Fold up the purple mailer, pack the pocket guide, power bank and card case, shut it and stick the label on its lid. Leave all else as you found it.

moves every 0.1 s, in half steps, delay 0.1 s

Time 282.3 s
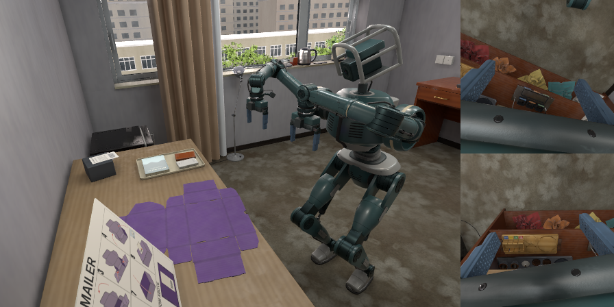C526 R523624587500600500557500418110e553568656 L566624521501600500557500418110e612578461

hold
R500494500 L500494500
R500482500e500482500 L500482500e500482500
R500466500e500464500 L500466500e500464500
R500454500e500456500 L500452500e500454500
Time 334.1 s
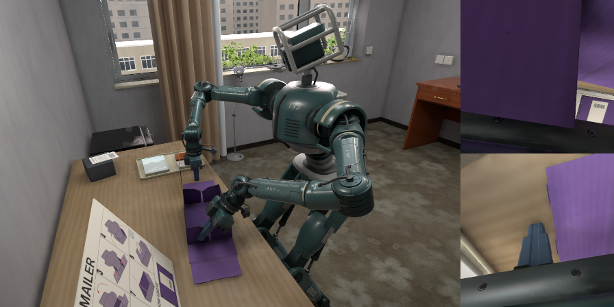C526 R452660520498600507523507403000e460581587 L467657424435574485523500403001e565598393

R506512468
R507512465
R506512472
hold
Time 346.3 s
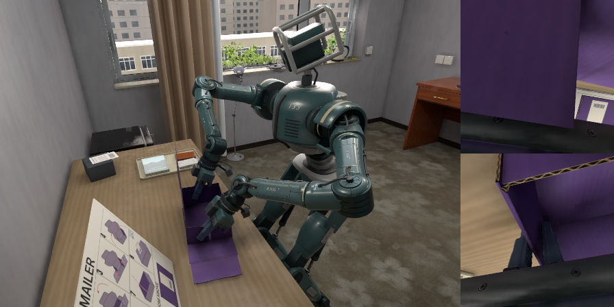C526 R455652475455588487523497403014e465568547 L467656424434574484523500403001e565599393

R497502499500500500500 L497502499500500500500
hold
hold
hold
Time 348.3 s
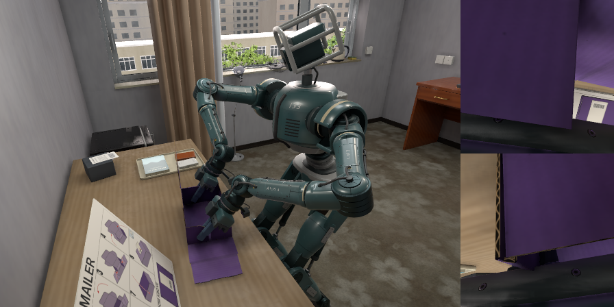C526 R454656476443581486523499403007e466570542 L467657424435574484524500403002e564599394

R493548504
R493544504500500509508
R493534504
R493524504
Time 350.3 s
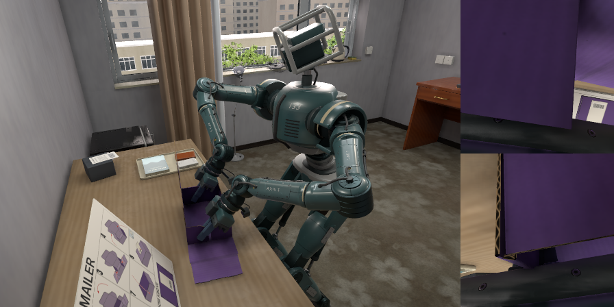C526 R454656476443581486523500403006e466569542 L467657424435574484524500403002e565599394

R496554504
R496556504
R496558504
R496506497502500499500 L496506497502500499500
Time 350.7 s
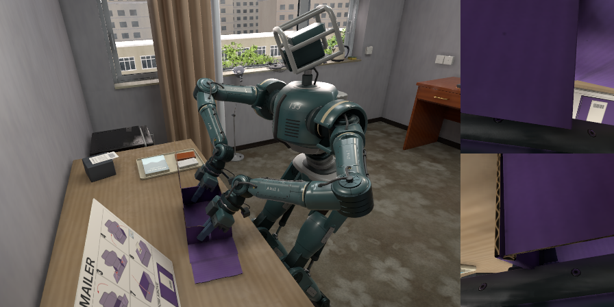C526 R454656476443581486523500403006e466570542 L467657424435574484524500403002e564599394

hold
R493504495
hold
hold
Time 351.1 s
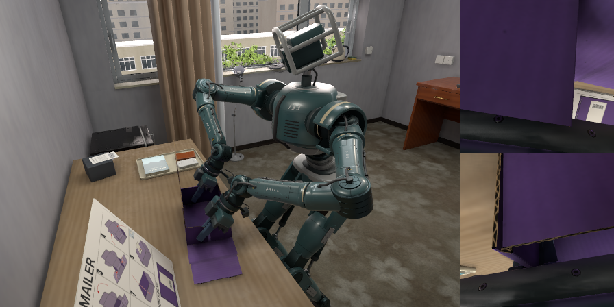C526 R454656476445583488522500403006e466570543 L466657424435574484524500403002e565599393

R499502498500500500500
hold
hold
hold
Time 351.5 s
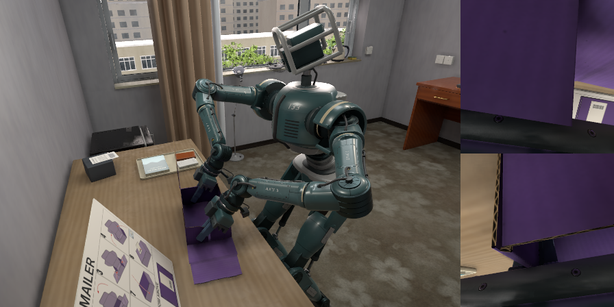C526 R454656476446583488522500402006e466570543 L466657424435575484524500403002e565599394

hold
R497502499498498505512 L498510501498500501490
R496504500497498508500 L498514501
R490500498496500511500 L498518501
R485496496496500513500 L498522501
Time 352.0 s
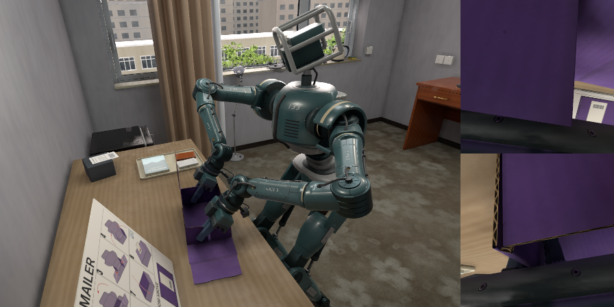C526 R453655475444581486523500403018e466570543 L466657424436575484524500403001e564599394

R485496496497498513500
R490502498
hold
R496506500500502500500
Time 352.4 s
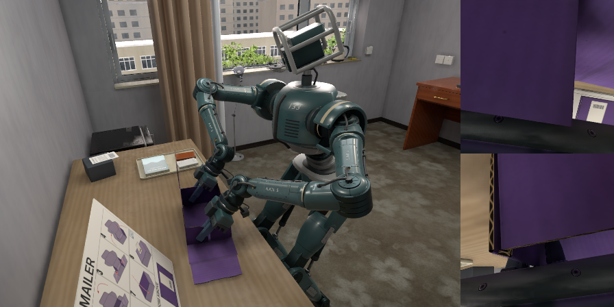C526 R452654475438577484524499403018e466569542 L466657424436575484524500403001e564599394

L498524501
hold
R496506500500500500489
hold
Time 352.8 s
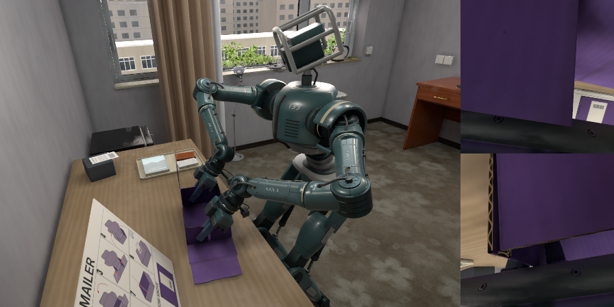C526 R452654475438577485523499403018e466569542 L466657424436575484524500403001e564599394

hold
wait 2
R496510500
R494516501
R494526501
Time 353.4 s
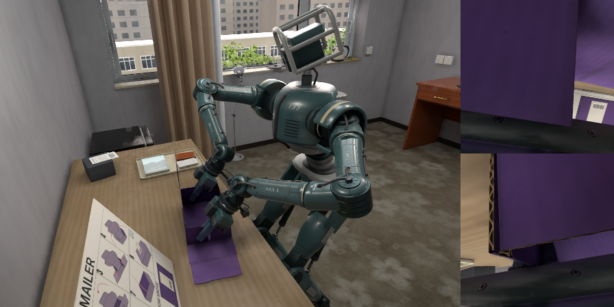C526 R452654475438577485523500403006e466569542 L466657424436575484524500403001e564599394

R494534501
R494536501
hold
hold
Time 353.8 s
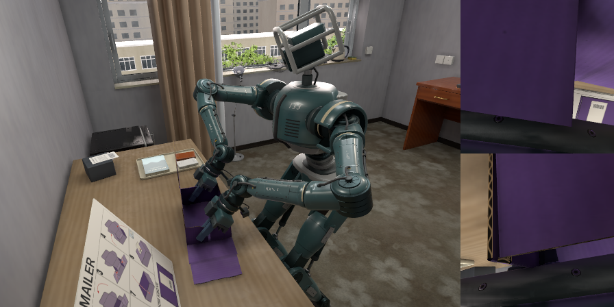C526 R452655475438577485523499403007e466570542 L466657424436575484524500403001e564599394

R495520503505502502500
R493508504508506503500e509500482
Re508498485
hold
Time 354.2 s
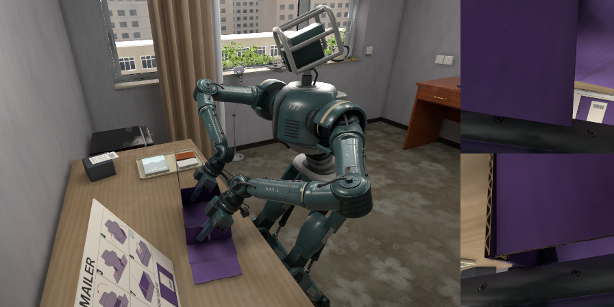C526 R452655475439578488522502402007e467570541 L466657424436575484524500403001e564599394

R494514501
R494522501504504504500
R492530502
R492536502
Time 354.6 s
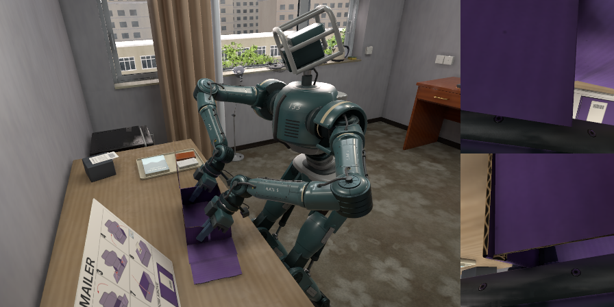C526 R452655475439578488521502402007e467570541 L466657424436575484524500403001e564599394

hold
R492536502
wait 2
R491520504507506505505
R491508509510508506500
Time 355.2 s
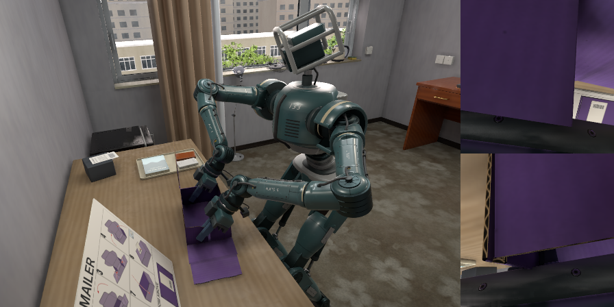C526 R452655475439578488521501402007e467570541 L466657424436575484524500403001e564599394

R489504510
R490508507
R490516507
R490526507
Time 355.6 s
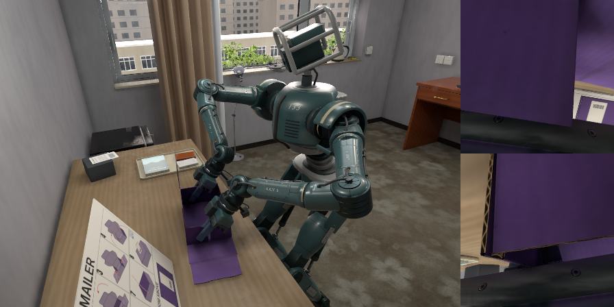C526 R452655476438578491520505402013e467570540 L466657424436575484524500403001e564599394

R490538507
R491546509
R491546509e504520482
hold
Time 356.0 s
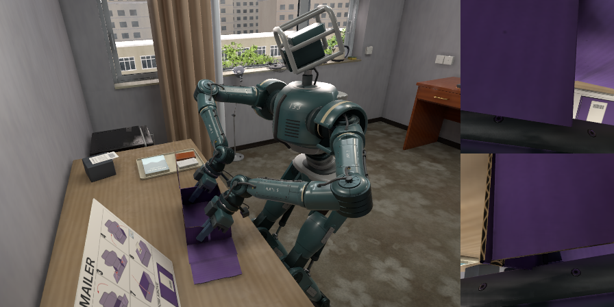C526 R451655476438578490520504402012e467571540 L466657424436575484524500403001e564599394

hold
R488548508
R488550508
R488552508
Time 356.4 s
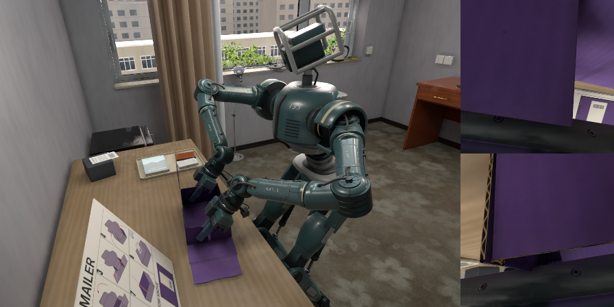C526 R452656476439579491520504402012e467570540 L466657424436575484524500403001e564599394

hold
hold
hold
R488536504501502511500 L499516503501500502525
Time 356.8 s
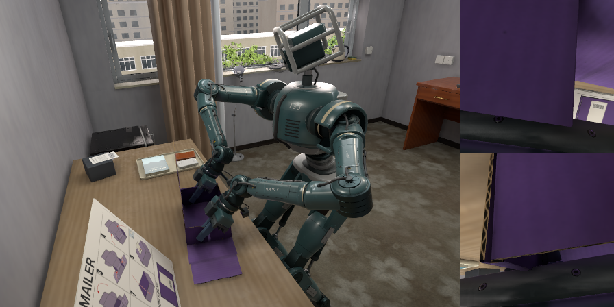C526 R452656476440580491520504402012e467571540 L466657424436575484524500403001e564599394

R489526501498500510500 L501510502
R489524501 L502502499
L504488500
R488526504501500511500 L517456503
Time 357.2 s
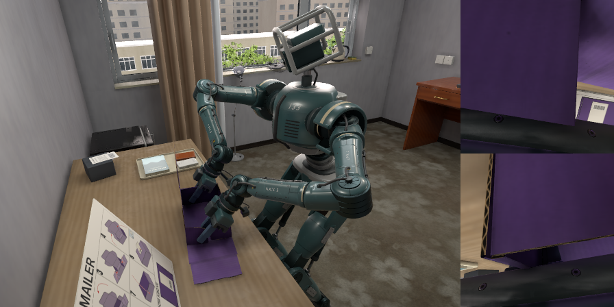C526 R452656476441580490520502402012e467570541 L467657424436575485523500403025e564599394

L531426500500500500474
L540434473501500484500
L540458437504500469500
L537488405506498454500
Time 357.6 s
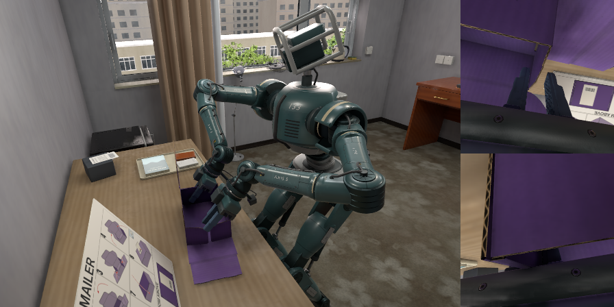C526 R452655476440579490520503402012e467570541 L473644422439578484524499403017e571594392

L533514387509498446500e493474499
L525538385511500443500e464486505
L518556390510500444500e438498511
L513566406508498449500
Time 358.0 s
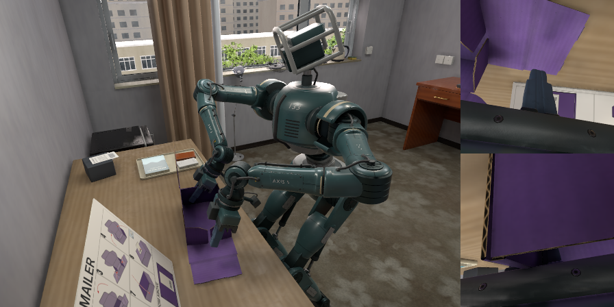C526 R452655476440579490520503402012e467570541 L481645399472595489523496403000e570588391

L511568425506498459500
L505560457502500477500
L499550485
L498536496
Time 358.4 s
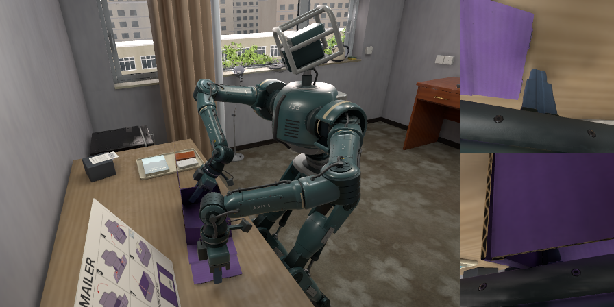C526 R452655476440579490520503402012e467570541 L483658384501600494522494403000e557592395

L496524497
L497516499
hold
hold
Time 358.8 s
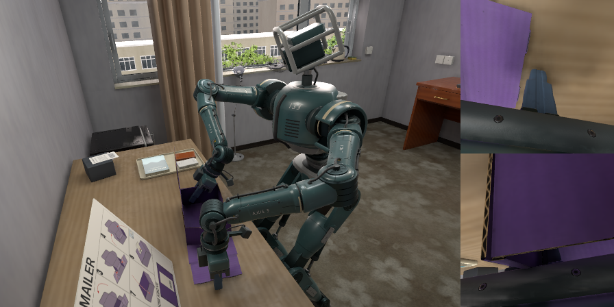C526 R452655476439579490520503402012e467570541 L483662384501600493522493403000e556593396

L493514517
L489512532
L488510530502500499500
hold
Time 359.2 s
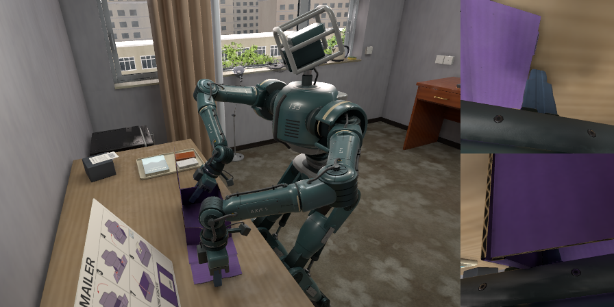C526 R452655476440579490520503402012e467570541 L483662387501600492522492403000e556593396

L494508510
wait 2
L493504508
L493500508
L493492508507500501500
L493484508510500502500
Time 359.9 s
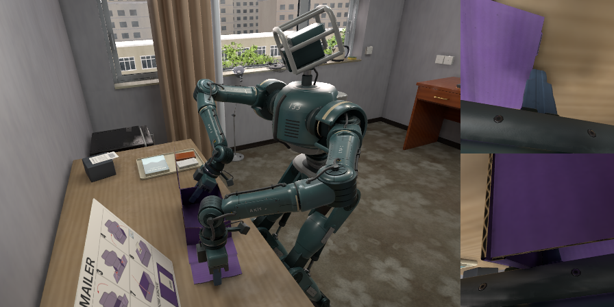C526 R452655476440579490521503402012e467570541 L483661387502600492523492403000e555593396

L492482511515502504500
L493482513521502505500
L493484513526500507500
L492486515533500508500
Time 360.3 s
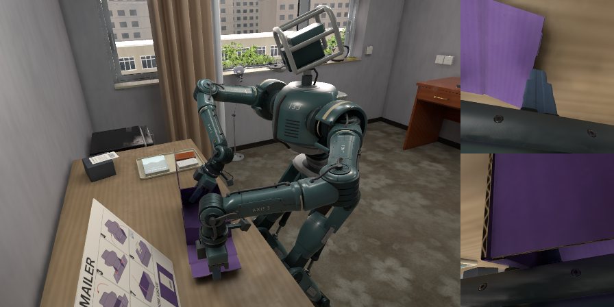C526 R452655476440579490520503402012e467570541 L482657388499600504523504403000e556592395

L491488518536502509500
L490488521536502509500e498506501
L490488525536500509500e498508501
L489490528533502508500e499510503
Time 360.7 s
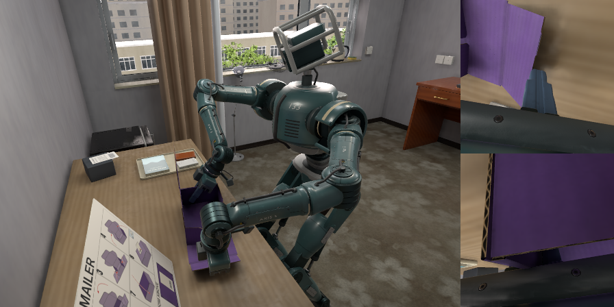C526 R452655476440579490521503402012e467570541 L482653390493595529522530407000e557594395

L490492530525502505500
L490492525517500503500
L492496515510500502500
hold
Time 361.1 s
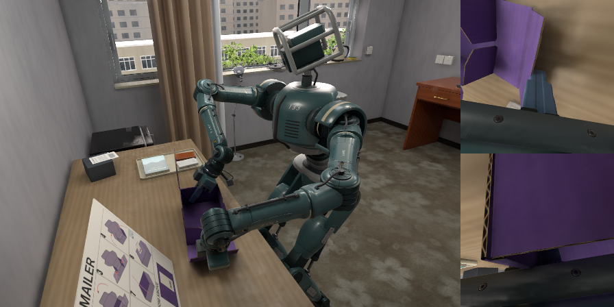C526 R452655476440579490521503402012e467570541 L480650396489589545520546414000e557595395

hold
L486506516487500497540
L476508528477500494540
L480520519476500492540
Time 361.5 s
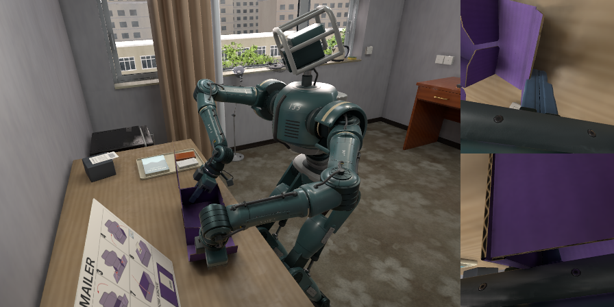C526 R452655476440579490521503402012e467570541 L479650399490591540520541411003e557595395

L490534503479500495540
L496542493482500496500
L502540481481500494500
L501536484474500493500
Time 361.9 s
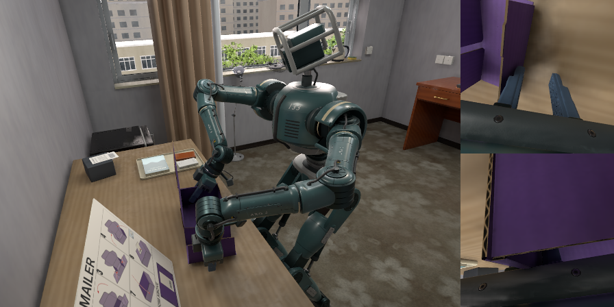C526 R452655476440579490520503402012e467570541 L478656398494597525522525406039e555595396

L499532489467500492500
L498524492470500493500e488490504
L497520499479500493500e491490504
L495514507487500497500
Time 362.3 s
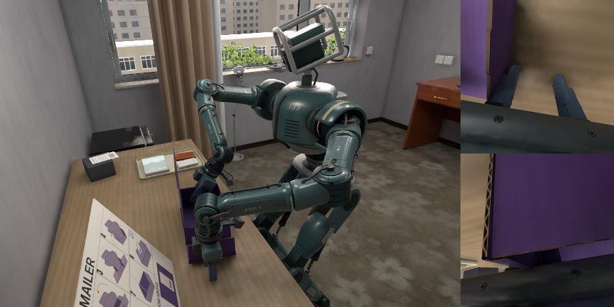C526 R452655476440579490520503402012e467570541 L478662396499600503522503403047e553594397

L493510517496500497500
L495506516
L495500512
L495488507507500501500
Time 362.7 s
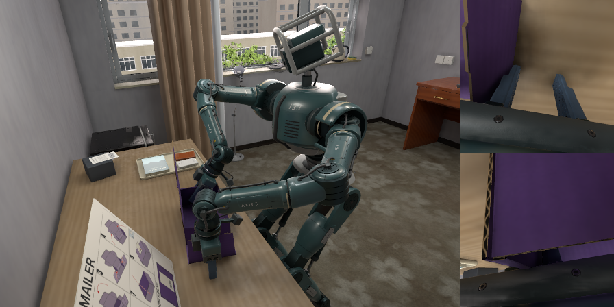C526 R452655476440579490521503402012e467570541 L478662398500600499523499403046e551593397

L494478510513500504500
L493476513521500505500
L493478517528502506500
L493482521530502507500
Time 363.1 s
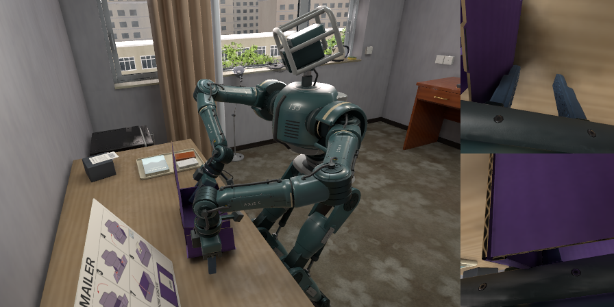C526 R452655476440579489521503402012e467570541 L477657399498600510523510403046e553593397

L490484525533500508500
L490488530536500509500
L490492530533500508500
L492498520522502504500
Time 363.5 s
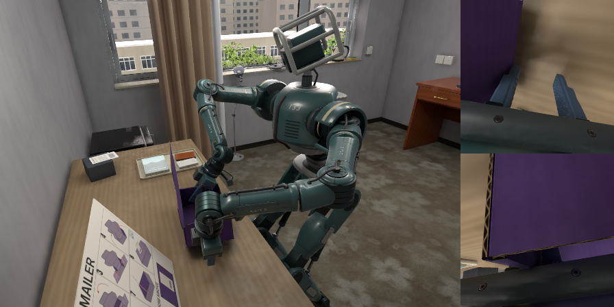C526 R452655476440579489521503402012e467570541 L476652404492594533521534408047e555594396

hold
hold
hold
hold
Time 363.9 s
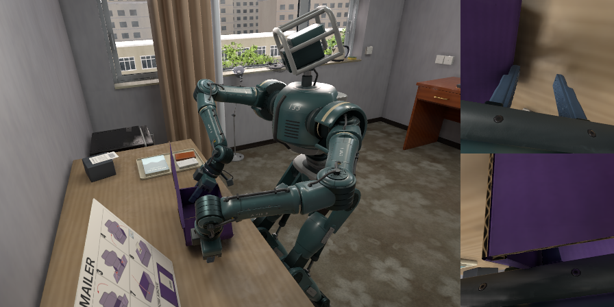C526 R452655476440579489521503402012e467570541 L476651405491591539520540411047e555596396

L496508506503500501500
L495506512515500504500
L493506517530500505500
L493500517535500507500e493516504
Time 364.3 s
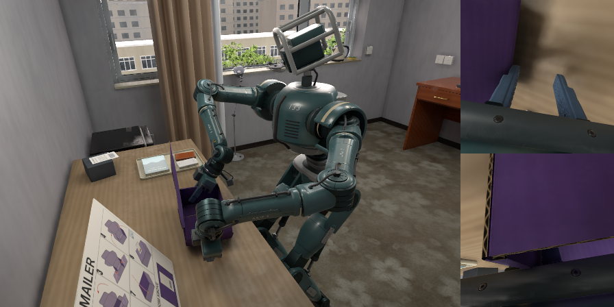C526 R452655476440579489521503402012e467570541 L476652407489588547520548414047e555597396

L492496520536500509500
L490488525537500511500
L488482530536500509505
L488474538530500507500
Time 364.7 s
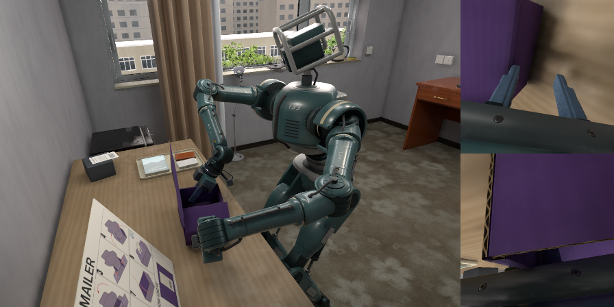C526 R452655476440579490521503402012e467570541 L474650413484571569516570431047e554601397

L487472545522500504500
L485480550512500501500
L483488551502500499495
L488498538487500497500
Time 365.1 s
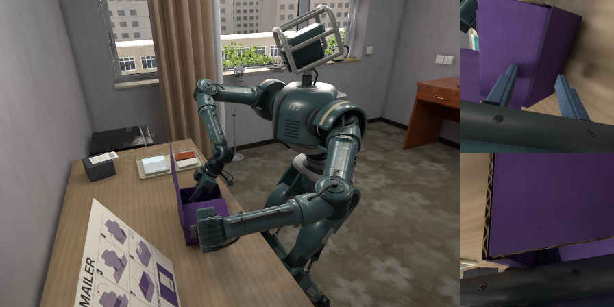C526 R452655476440579489521503402012e467570541 L472644423482561577514579441052e554604398

L491506518475500495495e502472495
L495510507469500491500e496466496
L496512504466500490500e495470498
L496512506464500491500e491474500
